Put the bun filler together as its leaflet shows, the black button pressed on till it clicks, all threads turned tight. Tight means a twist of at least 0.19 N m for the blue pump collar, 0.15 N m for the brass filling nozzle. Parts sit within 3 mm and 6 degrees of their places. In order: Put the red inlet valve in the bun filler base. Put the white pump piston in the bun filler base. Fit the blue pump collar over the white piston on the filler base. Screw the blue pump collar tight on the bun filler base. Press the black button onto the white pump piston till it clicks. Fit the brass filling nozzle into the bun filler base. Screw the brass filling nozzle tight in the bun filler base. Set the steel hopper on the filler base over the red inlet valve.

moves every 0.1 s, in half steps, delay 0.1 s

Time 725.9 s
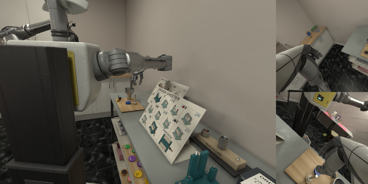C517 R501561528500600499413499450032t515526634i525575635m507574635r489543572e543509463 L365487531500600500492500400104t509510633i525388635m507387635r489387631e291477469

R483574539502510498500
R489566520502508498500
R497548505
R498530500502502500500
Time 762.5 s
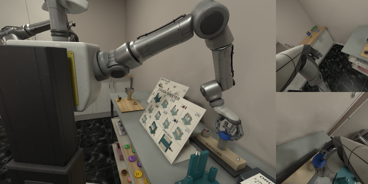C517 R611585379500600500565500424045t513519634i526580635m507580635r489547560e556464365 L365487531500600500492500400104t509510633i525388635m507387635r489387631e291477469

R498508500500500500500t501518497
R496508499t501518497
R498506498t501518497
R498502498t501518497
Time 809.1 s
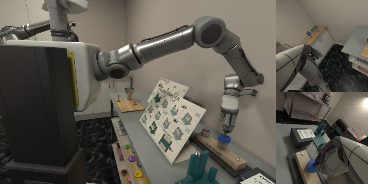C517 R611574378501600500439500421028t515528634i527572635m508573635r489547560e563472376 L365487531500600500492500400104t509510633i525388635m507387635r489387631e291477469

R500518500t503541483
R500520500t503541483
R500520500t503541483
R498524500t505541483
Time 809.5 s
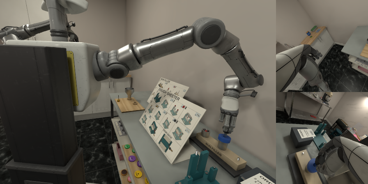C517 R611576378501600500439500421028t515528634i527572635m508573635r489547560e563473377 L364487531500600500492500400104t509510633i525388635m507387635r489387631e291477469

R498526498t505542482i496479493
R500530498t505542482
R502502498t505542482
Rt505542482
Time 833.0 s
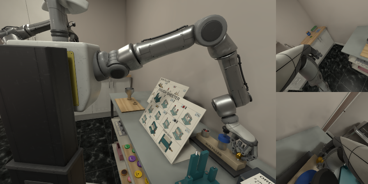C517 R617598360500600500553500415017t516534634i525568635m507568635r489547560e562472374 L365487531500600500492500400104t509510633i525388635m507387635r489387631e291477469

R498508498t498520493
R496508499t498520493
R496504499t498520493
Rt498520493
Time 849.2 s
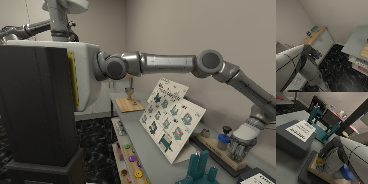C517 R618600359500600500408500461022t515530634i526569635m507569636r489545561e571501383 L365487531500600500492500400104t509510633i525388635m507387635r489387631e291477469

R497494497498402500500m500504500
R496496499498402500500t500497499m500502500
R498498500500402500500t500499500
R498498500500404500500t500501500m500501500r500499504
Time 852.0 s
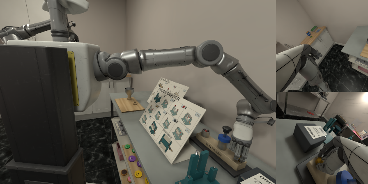C517 R617600360500600500424500435017t516533634i526566635m507566634r490544564e570495384 L365487531500600500492500400104t509510633i525388635m507387635r489387631e291477469

R498496491500604500500t501517495m500494498
R498496491500566500500t500515495r500501498
R497498493t500514496i499493498
R497496495500504498500t500513496m500495498r499502499
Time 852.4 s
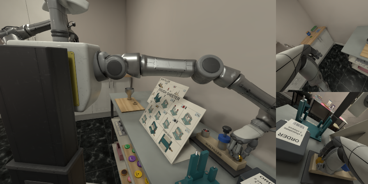C517 R618600360499600500400499498017t516533634i525568635m507567635r489545561e571508380 L365487531500600500492500400104t509510633i525388635m507387635r489387631e291477469

Rt500513496i499494498
Rt500512496
Rt500509498i499496499m500496499
R497498493498496500500t500503499i500498499m500499499
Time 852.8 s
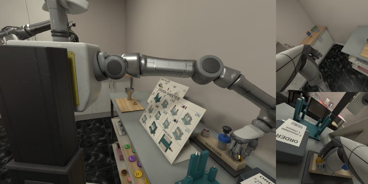C517 R618600360500600500400500500018t516533634i526568635m507567635r489547560e571508379 L365487531500600500492500400104t509510633i525388635m507387635r489387631e291477469

R497498493498488500500t500499500i500501500m500501500
R497498495500456500500
R497498495500422500500i500501500m500501500
R498496498500406500500t500499500i500502500m500501500
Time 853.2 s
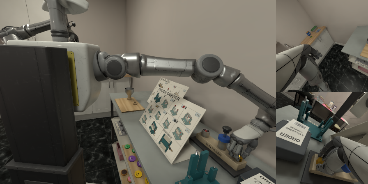C517 R617600359500600500401500485021t515531634i526568635m507568635r489547560e571506381 L365487531500600500492500400104t509510633i525388635m507387635r489387631e291477469

R498496500498404500500t500498500i500503500m500503500
R496496499498404500500t500497500i500504500m500504500
R496496499500402500500m500502500
R498496500500402500500
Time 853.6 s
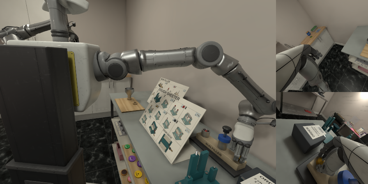C517 R617600359500600500434500425026t515529634i526571635m507571635r489547560e570492384 L365487531500600500492500400104t509510633i525388635m507387635r489387631e291477469

R498496500500402500500m500501500r501498504
R498498500500402500500r500499505
R498498500500404498500r500499506
R498496500500404498500r500499506
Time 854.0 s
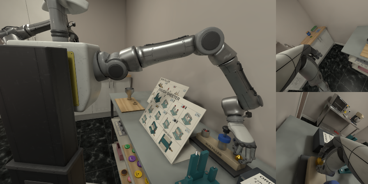C517 R617600359500600500501500400029t515528634i526573635m507573635r489545563e567480382 L365487531500600500492500400104t509510633i525388635m507387635r489387631e291477469

R496496501500410500500r500499505e487470485
R494498501500444500500r500499504
hold
hold
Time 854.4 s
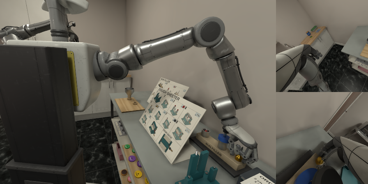C517 R617600360500600501557501418029t515527634i526573635m507573635r489544570e564473379 L365487531500600500492500400104t509510633i525388635m507387635r489387631e291477469

hold
R498498498
hold
Rt500503500i500498500m500497500
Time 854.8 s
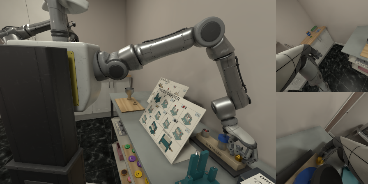C517 R617600360500600500558500418029t515527634i526573635m507573635r489544571e564473379 L365487531500600500492500400104t509510633i525388635m507387635r489387631e291477469

R498498498500504500500t501504500i500496500m500495500
R498498498500506500500t501504500m500495500
R498498498500508500500t501504500i500496500m500496500
R498498498500510500500m500498500
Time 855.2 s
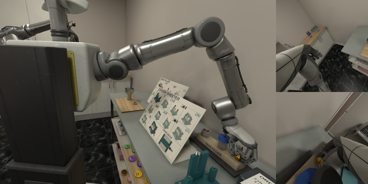C517 R617600360500600500556500417022t515531634i526570635m507569635r489544571e564473379 L365487531500600500492500400104t509510633i525388635m507387635r489387631e291477469

R498498500500510500500t501513496i499494498m500493497r500500499
R498498498500530500500t503527490i498488496m499487494r500500497
R498498498500562498500t503531487i497485494m499485492
R500496498500584500500t503528489i498487496m499487494r500500497
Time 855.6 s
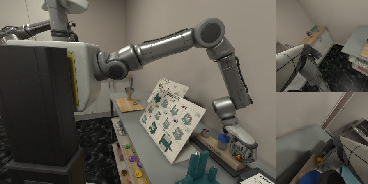C517 R617600360500600500544500410017t516533634i526568635m507567635r489544570e564474380 L365487531500600500492500400104t509510633i525388635m507387635r489387631e291477469

R500496498500594500500t502527490i498487496r500500497
R501496496500594500500t502526490m500488495
R499496496500594500500t502523492i498489497m500489496r500501497
R499496496500594500500t501520493i498491497m500491496r500501497
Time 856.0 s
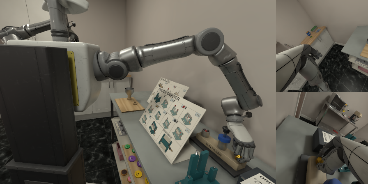C517 R617600360500600500481500402016t516534634i526567635m506566634r489544566e568482383 L365487531500600500492500400104t509510633i525388635m507387635r489387631e291477469

R499498494500592500500t501518494i498492497m500492497r500501497
R499498494500592498500t500515496i499493498m500493498r500501497
R499496494500594498500t500514496i499495498m500494498
R499498494500594500500t500513496m500494498r500501498
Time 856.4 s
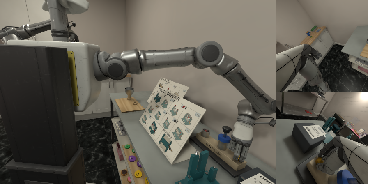C517 R617600360500600499423500437017t516533634i526567635m507566635r489545562e570495384 L365487531500600500492500400104t509510633i525388635m507387635r489387631e291477469

R499498494500592500500t500513496
R497498493500572498500t500513497i499495499
R497496493500536498500t500516495i499493498m500493497
Rt501517494i499492498m500492496
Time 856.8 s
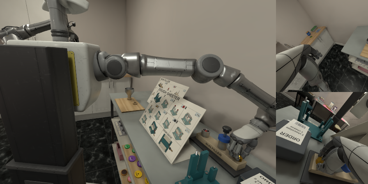C517 R618600360500600499400500495018t516533634i526568635m507567635r489546560e571508379 L365487531500600500492500400104t509510633i525388635m507387635r489387631e291477469

Rt500517495i499493498
Rt500516495m499493497
R497496493500498500500t500508498i499497499m500496499
R497496493500496500500t500500501i499500500m500500501
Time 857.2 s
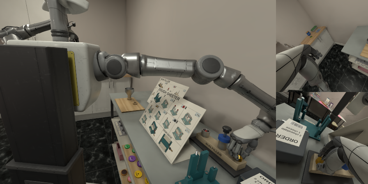C517 R618600360500600500400500500017t516533634i526567635m507566635r489546560e571508379 L365487531500600500492500400104t509510633i525388635m507387635r489387631e291477469

R497498493500474500500t500499500i500501500
R497498495500438498500m500501500
R498498498498412500500t500500499i501501500m500501499
R498496500498404500500t500500499i500502500m500501499
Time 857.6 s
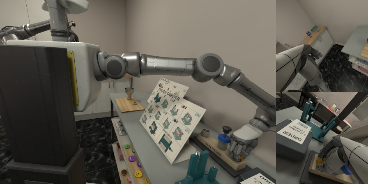C517 R617600359500600500403500478021t515531634i526568635m507568636r489546560e571505381 L365487531500600500492500400104t509510633i525388635m507387635r489387631e291477469

R498496500500402500500t500498499i500503500m500503499
R496494499500404500500t500497500
R497496497498404500500
R498496500498402500500t500499500r500500501
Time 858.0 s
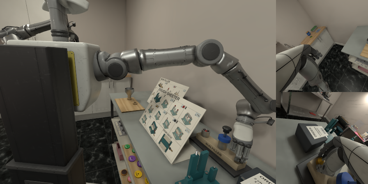C517 R617600359500600501441500419026t515529633i526571635m507571635r489546560e570490384 L365487531500600500492500400104t509510633i525388635m507387635r489387631e291477469

R498498500500404500500i500501500m500502500r500498505
R498498500500404500500r500499506
R498498500500404500500t500500501r500499506
R496496499500404498500i500501501r500499506
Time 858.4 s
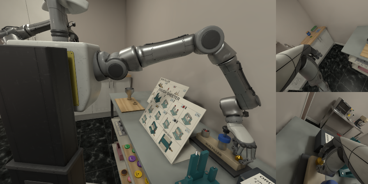C517 R617600359500600500510500400028t515528633i526572635m507573635r489545564e566478382 L365487531500600500492500400104t509510633i525388635m507387635r489387631e291477469

R496496499500426498500
R496498499500464500500i500501500r500499503
hold
Rr500500501
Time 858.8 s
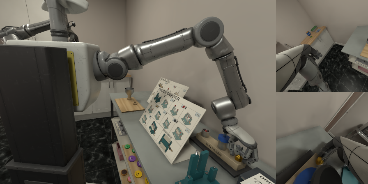C517 R617600360500600500558500419029t515528634i526573636m507573635r489544570e564473381 L365487531500600500492500400104t509510633i525388635m507387635r489387631e291477469

hold
hold
R497496497500504500500t500503499i500499500m500499500
R497496497500506500500t501506500i500496500m500496500
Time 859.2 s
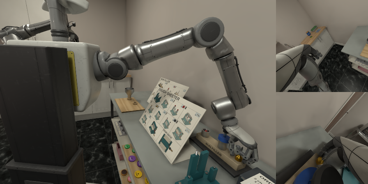C517 R617600360500600500558500419029t515528634i526574635m507573635r489544571e564473381 L365487531500600500492500400104t509510633i525388635m507387635r489387631e291477469

R498498498500506500500
R498498498500508498500i500496500m500496500
R498498498500510498500t500506498i499498499
R498498498500518500500t502521493i498491497m499492497r500500498
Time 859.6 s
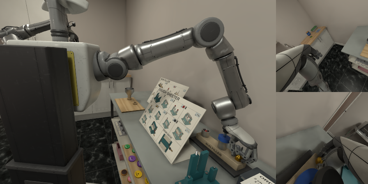C517 R617600360500600500554500416021t515532635i526570635m507569635r489544571e564473381 L365487531500600500492500400104t509510633i525388635m507387635r489387631e291477469

R501498496500554500500t504533486i498485495m499486494r500500497
R501498496500592500500t503531487i498485495
R501498496500608500500t503531487i498485495r500500497
R501496496500612500500t503529489i498487496m500490496r500500497
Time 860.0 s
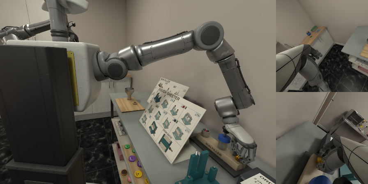C517 R617600360500600500518500402016t516534634i526568634m506566634r489544568e566477382 L365487531500600500492500400104t509510633i525388635m507387635r489387631e291477469

R501496494500612500500t502526490i498488496m500491496r500500497
R501496494500612500500t502523492i498490497m500493497r500501497
R499498494500612498500t501520493i498492498m500494498r500501497e516578504
R500498492500612498500t501517494i498493498m500496498r500501497
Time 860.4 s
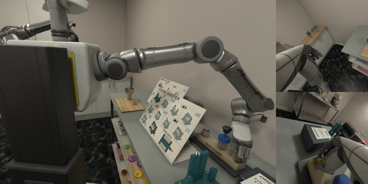C517 R617600360500600499440499420017t516534634i526567635m506566634r489544565e570491384 L365487531500600500492500400104t509510633i525388635m507387635r489387631e291477469

R499498494500612500500t501516495i499495498r500501497
R498498491500604500500t500514496m500497499
R498496491502564498500t500516495i499493498m500496498r500501498
R497496493502524498500t501520494i498491498m500493498r500501499
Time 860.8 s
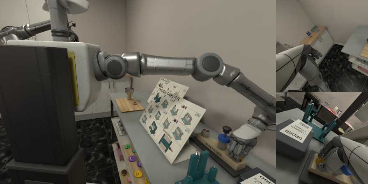C517 R618600360499600499401499489018t516534634i526568635m506567634r489545561e571507380 L365487531500600500492500400104t509510633i525388635m507387635r489387631e291477469

Rt501522493m500492497
Rt501522492i498490497
R498498500t501520493i499491497
Rt501520493
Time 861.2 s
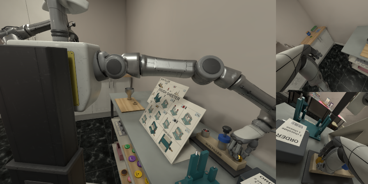C517 R618600360500600500400500499017t516534634i525568635m506567635r489546560e571509378 L365487531500600500492500400104t509510633i525388635m507387635r489387631e291477469

R497498497t500520493
Rt500520493
R498498500t500520493
Rt500520493
Rt500520493
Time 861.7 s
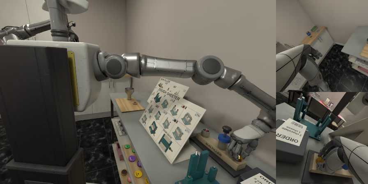C517 R618600360500600500400500499017t516535634i526568635m506567634r489546560e571509378 L365487531500600500492500400104t509510633i525388635m507387635r489387631e291477469

Rt500520493
Rt500519494m500493497
R497498497500498500500t500509498i499496499m500497499
R495498495500494500500t500499500i499500500m500500501
R495498493500470500500i500501500m500501500
R497498495500436500500
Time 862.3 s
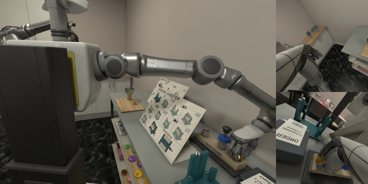C517 R618600360500600500400500497018t516533634i526568635m506567635r489546560e571509378 L365487531500600500492500400104t509510633i525388635m507387635r489387631e291477469

R496496499498412500500t500501499i501502500m500501499
R498496502498404498500t500500499i500502500m500502500
R498496502500402500500t500499499i500503500m500504500
R496496499500402500500t500498500i500502500m500503500
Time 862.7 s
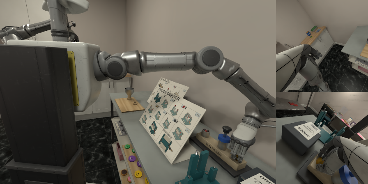C517 R618601359500600500418500443023t515531634i526570635m506569635r489546560e571497383 L365487531500600500492500400104t509510633i525388635m507387635r489387631e291477469

R498496498500404500500i500501500
R498496500500404500500
R498498500498404500500
R498498502498404500500r500499504
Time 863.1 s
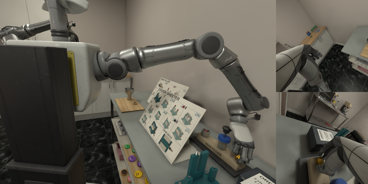C517 R617600359500600500485500401027t515529634i526572635m506572635r489546560e567481382 L365487531500600500492500400104t509510633i525388635m507387635r489387631e291477469

R496498501500404500500i500501500r500499505
R496496499500406500500t500499500m501501500r500499506
R496496499500430498500r500499506
R497498497500468500500r500499505
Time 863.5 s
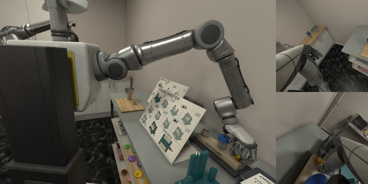C517 R617600360500600500546500411028t515529634i526573635m506572635r489545565e565474381 L365487531500600500492500400104t509510633i525388635m507387635r489387631e291477469

Rr500499504
hold
hold
hold
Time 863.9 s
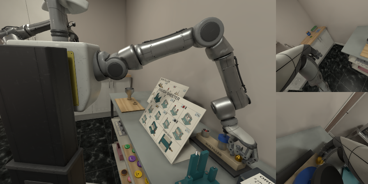C517 R617600360500600500558500419029t515528634i526573635m507573635r489544571e564473381 L365487531500600500492500400104t509510633i525388635m507387635r489387631e291477469

R498496498500504498500t500501501i499499501m500499501
R498496498500506498500t501504501i499496501m500496501
R498498498500506500500
R498500500500508500500m500498500
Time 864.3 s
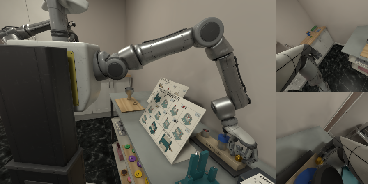C517 R617600360500600500556500417027t515529635i525572636m507572635r489544571e564473381 L365487531500600500492500400104t509510633i525388635m507387635r489387631e291477469

R498498500500510500500t501510497i500494498m500495498r500500499
R498498498500518500500t501515495i499492497m499493497r500500497
R499498496500554500500t501511497i499493498m499495498
R500496498500592498500t501513496i499493498m500495498r500500497
